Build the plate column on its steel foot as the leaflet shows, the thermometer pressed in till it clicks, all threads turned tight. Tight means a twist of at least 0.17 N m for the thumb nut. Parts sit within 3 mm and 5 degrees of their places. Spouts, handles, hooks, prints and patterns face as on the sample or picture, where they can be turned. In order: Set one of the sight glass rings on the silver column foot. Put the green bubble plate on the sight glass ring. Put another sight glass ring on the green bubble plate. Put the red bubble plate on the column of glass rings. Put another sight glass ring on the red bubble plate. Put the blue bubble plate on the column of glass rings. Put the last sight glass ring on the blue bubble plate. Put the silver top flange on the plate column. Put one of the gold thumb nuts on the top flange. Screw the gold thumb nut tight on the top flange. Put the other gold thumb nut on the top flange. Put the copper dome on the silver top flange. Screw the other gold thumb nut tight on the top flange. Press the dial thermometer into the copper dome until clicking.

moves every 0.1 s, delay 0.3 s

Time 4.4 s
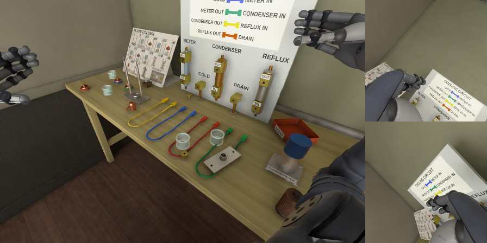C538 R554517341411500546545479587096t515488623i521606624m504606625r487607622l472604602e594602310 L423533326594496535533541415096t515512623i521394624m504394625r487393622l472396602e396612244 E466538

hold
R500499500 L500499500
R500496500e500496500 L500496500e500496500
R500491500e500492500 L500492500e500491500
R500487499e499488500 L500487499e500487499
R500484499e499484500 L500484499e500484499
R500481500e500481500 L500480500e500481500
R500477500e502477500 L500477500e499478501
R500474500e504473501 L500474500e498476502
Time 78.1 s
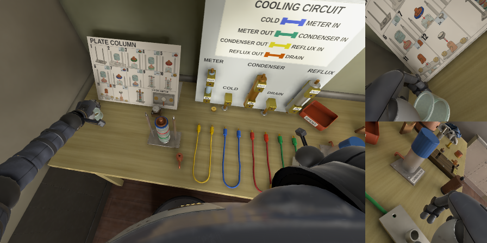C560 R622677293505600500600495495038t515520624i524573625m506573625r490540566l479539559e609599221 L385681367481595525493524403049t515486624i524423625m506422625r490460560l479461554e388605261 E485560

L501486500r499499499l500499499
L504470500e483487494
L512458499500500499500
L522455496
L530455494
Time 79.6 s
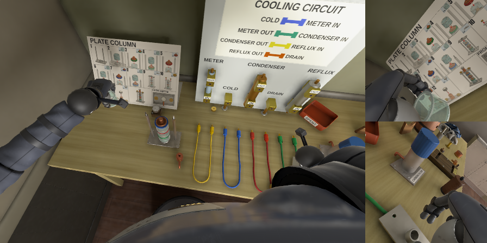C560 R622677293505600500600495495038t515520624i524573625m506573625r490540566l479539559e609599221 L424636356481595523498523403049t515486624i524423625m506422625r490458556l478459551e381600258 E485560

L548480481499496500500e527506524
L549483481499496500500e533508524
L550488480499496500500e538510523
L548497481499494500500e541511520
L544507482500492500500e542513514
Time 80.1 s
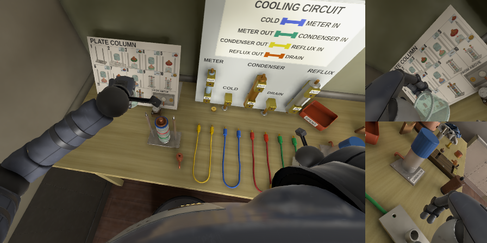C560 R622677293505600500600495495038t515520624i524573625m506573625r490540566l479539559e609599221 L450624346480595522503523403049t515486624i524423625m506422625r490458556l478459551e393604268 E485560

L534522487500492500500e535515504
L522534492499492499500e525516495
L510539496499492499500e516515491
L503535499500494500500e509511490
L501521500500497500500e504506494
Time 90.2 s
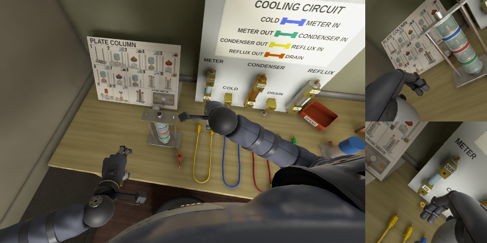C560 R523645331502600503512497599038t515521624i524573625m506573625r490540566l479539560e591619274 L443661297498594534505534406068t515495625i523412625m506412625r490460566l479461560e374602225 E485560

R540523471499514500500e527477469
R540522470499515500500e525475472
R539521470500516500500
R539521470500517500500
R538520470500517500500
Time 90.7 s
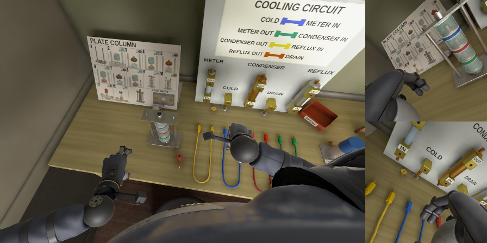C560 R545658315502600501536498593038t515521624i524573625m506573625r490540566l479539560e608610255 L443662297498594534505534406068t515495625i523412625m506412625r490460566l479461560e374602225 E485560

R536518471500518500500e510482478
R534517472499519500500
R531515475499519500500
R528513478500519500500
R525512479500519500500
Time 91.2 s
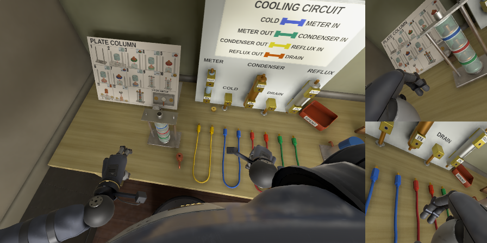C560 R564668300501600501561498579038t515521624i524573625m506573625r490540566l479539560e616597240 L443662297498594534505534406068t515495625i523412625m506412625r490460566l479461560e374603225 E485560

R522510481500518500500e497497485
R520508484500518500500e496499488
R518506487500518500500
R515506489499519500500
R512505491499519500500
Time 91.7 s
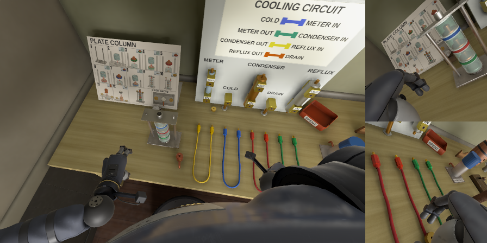C560 R581676286501600500587499550038t515521624i524573625m506573625r490540566l479539560e616593230 L443661297498594534505534406068t515495625i523412625m506412625r490460566l479461560e374602225 E485560

R510503492500518500500
R508502494500518500500e490509492
R506502495500519500500e489511495
R504502498500519500500
R503502498500517500500
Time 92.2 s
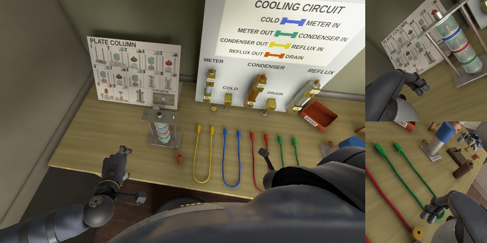C560 R588679280500600500599500517038t515521624i524573625m506573625r490540566l479539560e612596222 L443661297498594534505534406068t515495625i523412625m506412625r490460566l479461560e374602225 E485560

R501501499500510500500
hold
hold
R500508501500500500500
R500516502t500503500i500497500m500497500
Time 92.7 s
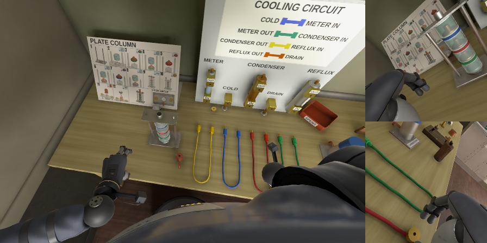C560 R591680278500600500599500486038t515521624i524573625m506573625r490540566l479539560e606602220 L443662297498594534505534406068t515495625i523412625m506412625r490460566l479461560e374602225 E485560

R500520501t500511500i500489500m500489500
R500518500i500489500e497506504
R500511500t500504500i500499500m500499500
Rt500506498i499499499m500499499r500500498l500500498
Rt501510498i499496499m500497499r500500497
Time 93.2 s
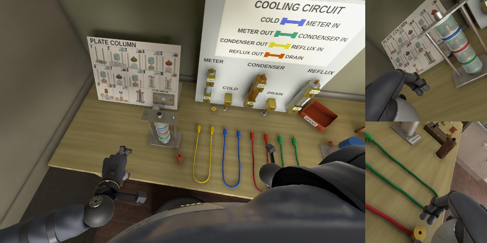C560 R591685279500600500599500486030t515524624i524569625m506569625r490540566l479539560e604605220 L443662297498594534505534406068t515495625i523412625m506412625r490460566l479461560e374602225 E485560

Ri499494499m500494499r500500497l500500497
Rt500509498i499494499r500500497
Rt501511497i499493498m500494498r500500497l501501498
R500499500t501513496i499493498m500493497l501501498
R500497500t501514496i499492498r500501498l500501498
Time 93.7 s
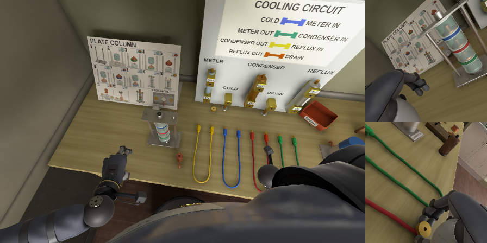C560 R591688279500600500599500486020t515530624i524565625m506565625r490540563l479539557e603605221 L443662297498594534505534406068t515495625i523412625m506412625r490460566l479461560e374602225 E485560

R500491500
R500487500t501516495m500492497r500501498l500501498
R500491500t501517494i499491497r500501498
Rt501518494m500491497r500501498l500501498
hold
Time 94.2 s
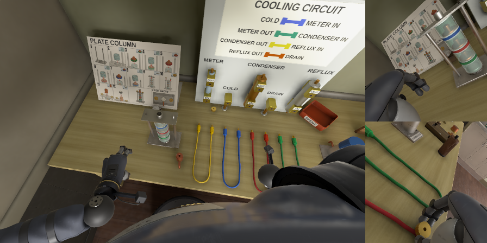C560 R590686279500600500599500486019t515530624i524564625m506564625r490541560l479540554e604605221 L443662297498594534505534406068t515495625i523412625m506412625r490460566l479461560e374602225 E485560

Rt501518494i498490497r499501498
R500498500500499500500
R498486501500495500500
R496473503500489500500
R492468508500485500500e519482508
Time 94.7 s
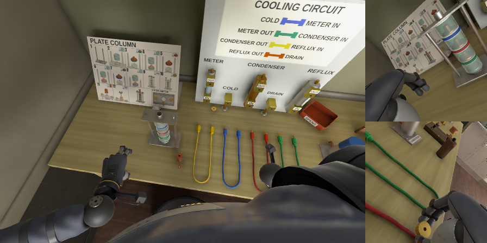C560 R591684279500600500599500486019t515530624i524564625m506565625r490542557l478542552e604604220 L443662297498594534505534406068t515495625i523412625m506412625r490460566l479461560e374602225 E485560

R486470513500482500500e518486515
R480475519500481500500e512495519
R476480523500481500500e506503523
R472484527500481500500e502511527
R468487530500481500500e497516530
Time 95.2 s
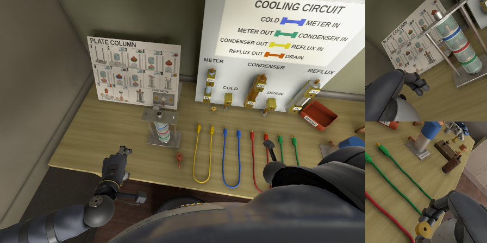C560 R587671283500600500600500508019t515530624i524564625m506565625r490542556l478542552e611597224 L443661297498594534505534406068t515495625i523412625m506412625r490460566l479461560e374602226 E485560

R466489532500481500500e493519532
R465491533500481500500e490520532
R465491534500481500500e487521533
R464489535500482501500e485520533
R463487534500482501500e484518534
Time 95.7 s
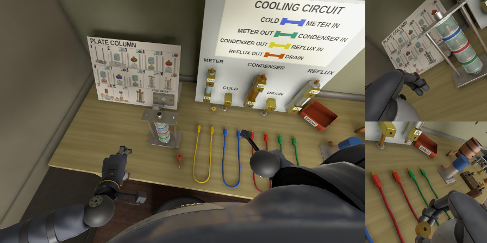C560 R571663298501600500590500543019t515530624i524564625m506565625r490542556l478542552e611604239 L443662297498594534505534406068t515495625i523412625m506412625r490460566l479461560e374602225 E485560

R463486533500481500500e484515534
R464484532500481500500e483512534
R464482531500481501500e483509533
R465480529501481501500e484507532
R466479526501481501500e484505532
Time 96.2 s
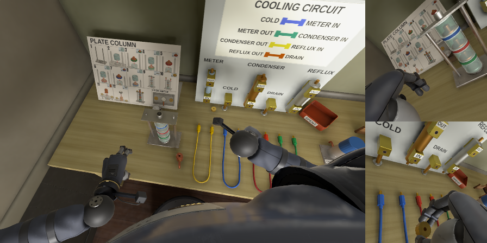C560 R552657316501600500570500571019t515530624i524564625m506565625r490542556l478542552e603614257 L443662297498594534505534406068t515495625i523412625m506412625r490460566l479461560e374602225 E485560

R467477523500481500500e484502531
R468475521500481500500e484500530
R469474518500481500500e485498529
R470475515500481500500
R470475512501481501500
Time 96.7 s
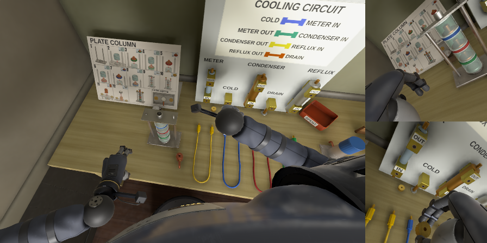C560 R533646332501600500540500592019t515530624i524564625m506565625r490542556l478542552e593617276 L443661297498594534505534406068t515495625i523412625m506412625r490460566l479461560e374602225 E485560

R471475508501481501500
R471477505500481500500
R472479503500481500500
R473482500500482500500
R473485497500482500500t502518494i499491497m499490496r500501499l500500499
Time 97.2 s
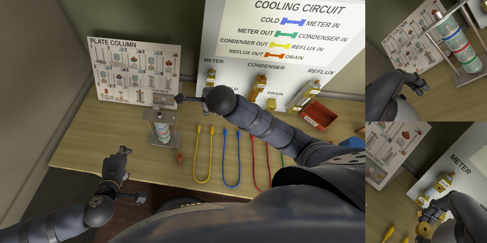C560 R516632339501600501505499600019t515530624i524564625m506565625r490542556l478542552e585616290 L443662297498594534505534406068t515495625i523412625m506412625r490460566l479461560e374602225 E485560

R474490495500481500500
R475494493500481501500
R477499492500481501500
R479503492501481500500
R481507492501481500500
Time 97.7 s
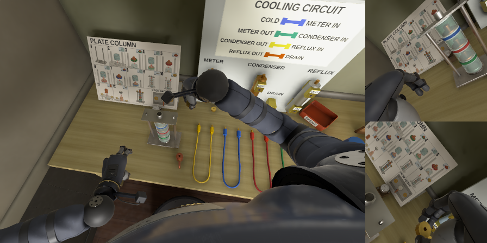C560 R501623339502600501469499595019t515530624i524564625m505564625r490543556l478542551e577614300 L443662297498594534505534406068t515495625i523412625m506412625r490460566l479461560e374603225 E485560

R483511492500481501500
R488515494500482501500e509497499
R493516496500483500500
R497510498500489500500
hold
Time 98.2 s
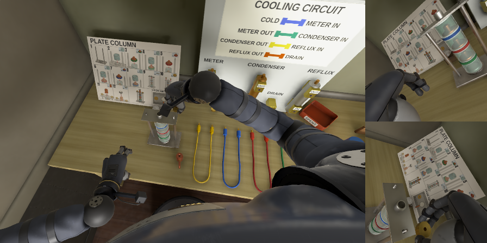C560 R489626335501600502438499578019t516531624i524564625m505564625r490543556l478542551e576613301 L443662297498594534505534406068t515495625i523412625m506412625r490460566l479461560e374602225 E485560

hold
hold
R500504499
R501509499
R501510500499500500500
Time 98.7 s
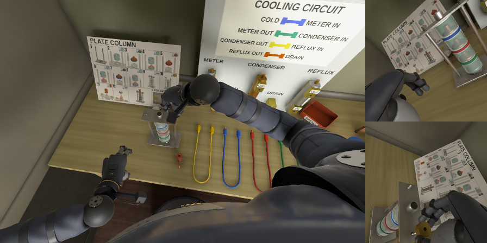C560 R487630334500600502426499567019t516531624i524564625m505564625r490543556l478542551e579612301 L443661297498594534505534406068t515495625i523412625m506412625r490460566l479461560e374602225 E485560

R500509500
R500510500
R500509500
R500505500
hold
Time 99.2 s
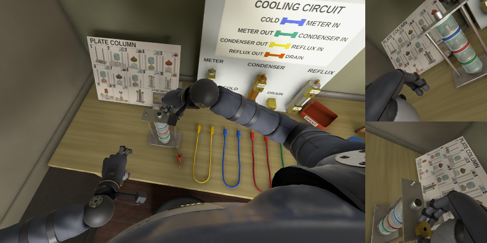C560 R487634334500600501426499567019t516531624i524564625m505564625r490543556l478542551e579613299 L443661297498594534505534406068t515495625i523412625m506412625r490460566l479461560e374602225 E485560

R500502500500500499500
hold
hold
R500502499500522500500t500518494m501491496
R499502500500544500500
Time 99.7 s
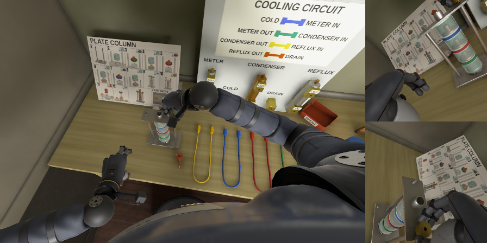C560 R487636334501600502426499567018t516530624i524564625m505564625r490543556l478542551e580613299 L443661297498594534505534406068t515495625i523412625m506412625r490460566l479461560e374602225 E485560

R499502500500552500500
R499502500499549500500t501514496i499493498m500492497
R500501501499532500500t501505499i500498500m500497499
R501501502499513501500t501499500i500501500m499500500
Rt501498500i500503500m500502500
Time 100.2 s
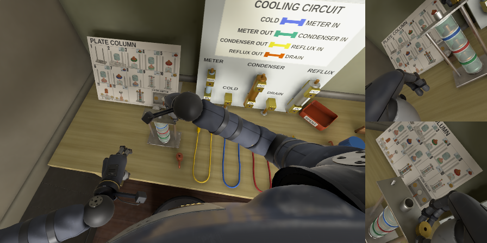C560 R487636334501600501476499597019t514530624i524564625m506565625r490543556l478542551e567621294 L443661297498594534505534406068t515495625i523412625m506412625r490460566l479461560e374602226 E485560

R501500501500500500500t501498500i500504500m500504500
Rt501497500i500505500m500505500
Rt501495500i500505500m500504500r500498504l501499504
Rt500495500i499504500m500503500r500499504l500499503
Rt500497500r500498507l501498506
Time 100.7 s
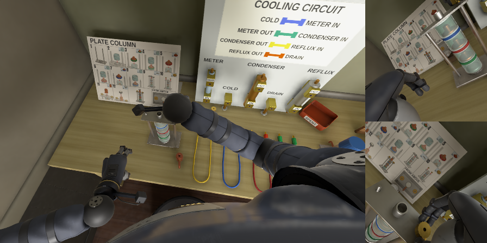C560 R487636334500600500495500600026t514526624i524567625m506568625r490543556l478542551e559624292 L443661297498594534505534406068t515495625i523412625m506412625r490460566l479461560e374602225 E485560

R500500500l500500503
R500501505r500500503l500500503
R498502510r500500502l500500502e501496506
R494501510500499500500r500500502
R490500508r500500502
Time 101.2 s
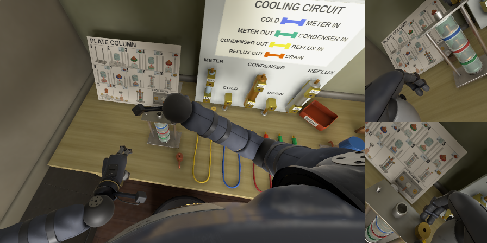C560 R487636335500600500495500600035t515522624i524572625m506572625r490540563l478540557e559624292 L443661297498594534505534406068t515495625i523412625m506412625r490460566l479461560e374602225 E485560

R490500509500499500500t502506500m500500501l501500501
R494500513500498500500t502508500r500500501
R500500516t501510499
R506500516500499500500t498511499l500499501
R513500512501498500500t495510499
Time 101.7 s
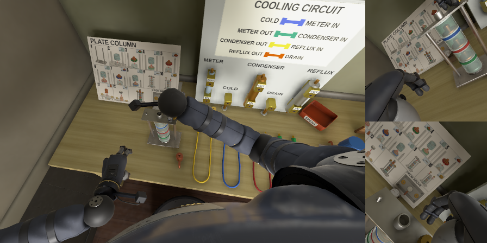C560 R484637339500600500493500600042t516515625i524572625m506572625r490541566l478540559e556623295 L443662297498594534505534406068t515495625i523412625m506412625r490460566l479461560e374603226 E485560

R517500505t493506499
R516501495500498500500t492501500
R511501488t494496500
R505501484500498500500t496493501
R499501484500498500500t499490501
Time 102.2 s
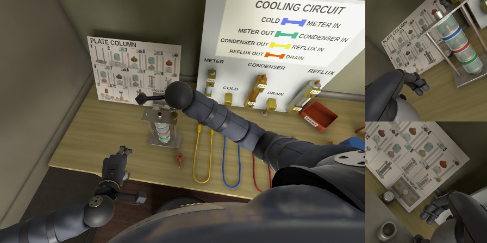C560 R488637344500600500491500600026t517531623i524572625m506572626r490541566l478539560e560621296 L443662296498594534505534406068t515495625i523412625m506412625r490460566l479461560e374602225 E485560

R493501486500498500500t501489502
R488500490500498500500t504490502
R485499495500498500500t507493502
R484499501t509497501
R487500507500499500500t509502500
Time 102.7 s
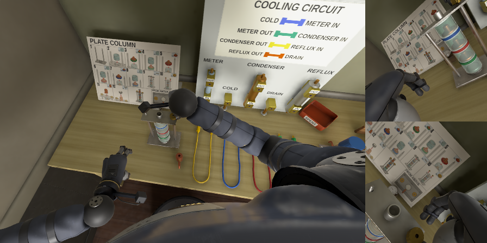C560 R488637338500600500487500599035t507522624i524572625m506572626r490541566l478539560e562622294 L443662297498594534505534406068t515495625i523412625m506412625r490460566l479461560e373602225 E485560

R492500512500498501500t507506499
R499500515t504508499
R505499515500499500500t501509499
R511500511500498500500t497509499e511495506
R515500506t494507499e517496502
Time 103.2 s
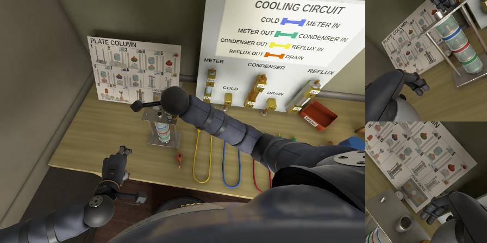C560 R483637341500600500484500599042t519515625i524572625m506572626r490541566l478539560e558622296 L444662297498594534505534406068t515495625i523412625m506412625r490460566l479461560e374603226 E485560

R516500498500499500500t492503500
R515501490500498500500t490498501
R508502484t491493501
R501502482499498499500t493489502
R494501484500498500500t498487502
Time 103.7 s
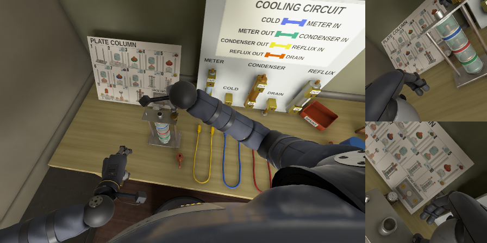C560 R488636344500600500482500598025t519532622i524572625m506572626r490541566l478539560e563620296 L443662296498594534505534406068t515495625i523412625m506412625r490460566l479461560e374602225 E485560

R489500488500498500500t502489502
R485500494500498500500t506492501
R485500500500498500500t508497501
R488500506t508501500
R491500511500499500500t507505500
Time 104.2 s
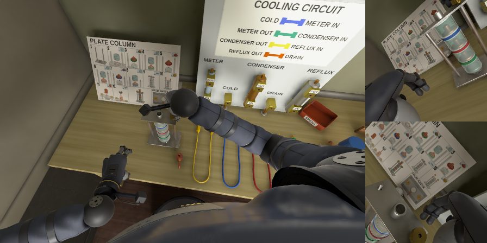C560 R487637338500600500478500598039t507518624i524572625m506572626r490541566l478539560e564622294 L443661297498594534505534406068t515495625i523412625m506412625r490460566l479461560e374602226 E485560

R496500515500498500500t505509500
R502500516t502511499
R510500513500499501500t498512499
R516500507500498500500t494509499
R517500499t492506499
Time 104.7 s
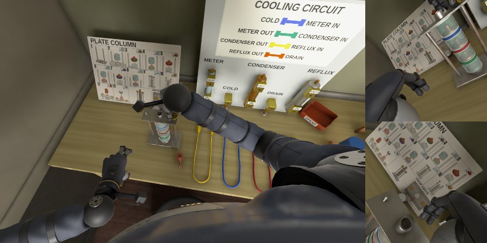C560 R482637342500600500475500597043t521514625i524572625m506572626r490541566l478539560e560621297 L444662297498594534505534406068t515495625i523412625m506412625r490460566l479461560e374603226 E485560

R515501490500498500500t490500500
R509501485t492495501
R502501483500498500500t495490502
R495501484500498500500t499488502
R490501487499498500500t502488502
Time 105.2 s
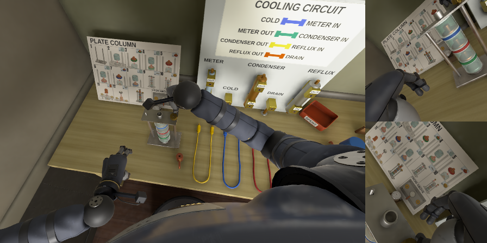C560 R488636342500600500473500596024t515533622i524572625m506572626r490541566l478539560e565620296 L443662296498594534505534406068t515495625i523412625m506412625r490460566l479461560e374602225 E485560

R486501492499498500500t506490501
R486500497500498500500t509495501e491499505
R497500494t509501501
R509500491t507504500
R510500492t503505500
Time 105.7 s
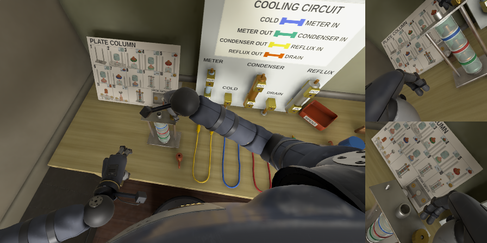C560 R485637337500600500470500595042t509515624i524572625m506572626r490541566l478539560e564622295 L443661297498594534505534406068t515495625i523412625m506412625r490460566l479461560e374602226 E485560

Rt499504500
Rt498503500
Rt498502500
hold
hold
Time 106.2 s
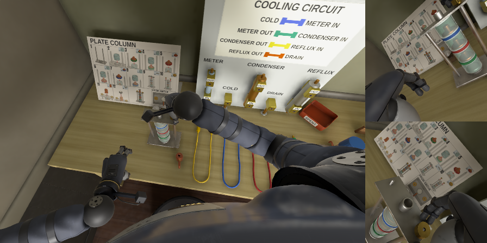C560 R487637334500600500469500595037t516520625i524572625m506572626r490541566l478539560e566621294 L443661297498594534505534406068t515495625i523412625m506412625r490460566l479461560e373602226 E485560

R499501505
R497501509
R492501508
R488500505
R488500507t502506499
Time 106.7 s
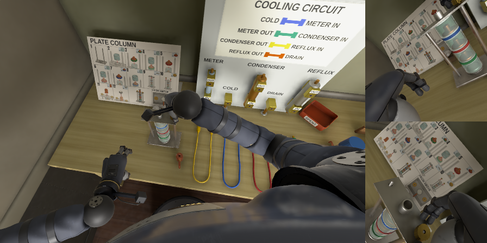C560 R487637336500600500469500595036t515521625i524572625m506572626r490541566l478539560e566621294 L443661297498594534505534406068t515495625i523412625m506412625r490460566l479461560e374602226 E485560

R491500511t503508499
R496500516t501510499
R502500514t498511498
R513500495t496510498
R521500475t494507499
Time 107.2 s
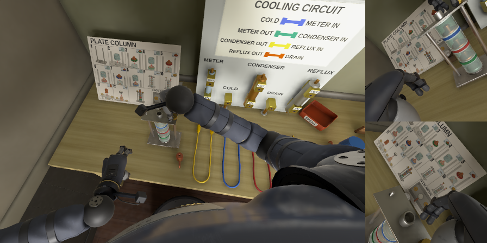C560 R482637340500600500469500595041t518516625i524572625m506572626r490541566l478539560e562621297 L443661297498594534505534406068t515495625i523412625m506412625r490460566l479461560e374603226 E485560

R518500477t490500500
R512499490t487495501
Rt489497500
R500501502t496496501
R498501501500496500500t502497501i500499501
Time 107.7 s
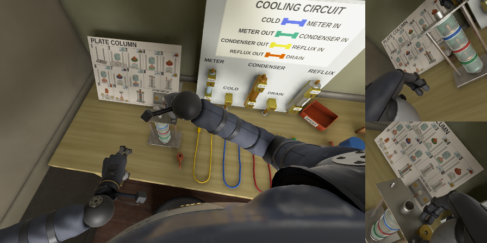C560 R487637335500600500469500595030t517527623i524572625m506572626r490541566l478539560e566622294 L444661297498594534505534406068t515495625i523412625m506412625r490460566l479461560e374602226 E485560

R498499499500479500500t504498501e520489508
R500498498500461500500i500499500
R502497500500452500500
R502498501500450500500
R500498501500451501500t501500500
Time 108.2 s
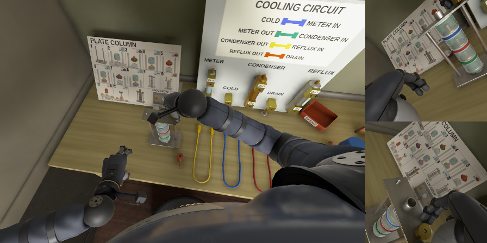C560 R487637334501600500450500587033t514523624i524571626m506572626r490541566l478539560e571620295 L444662297498594534505534406068t515495625i523412625m506412625r490460566l479461560e375602226 E485560

R499498500499451501500
R499498500499450500500
R500498500500450500500e487486521
R500499500500450501500
R499500500499451501500
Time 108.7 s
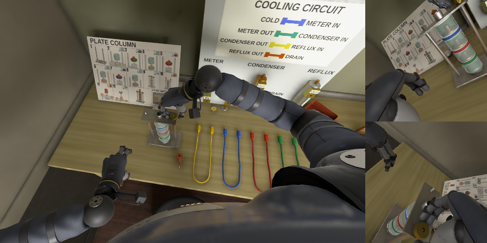C560 R487636334501600500401501513033t515523625i523571625m506572626r490541566l478539560e584605305 L443662297498594534505534406068t515495625i523412625m506412625r490460566l479461560e374602225 E485560

R499501500499451500500
R499502500500450500500
R500502500500450500500
R500501499500451500500t500505500i500496500m500495500e462482519
R499502499500451500500t500506500i500489500m500488500e467467523
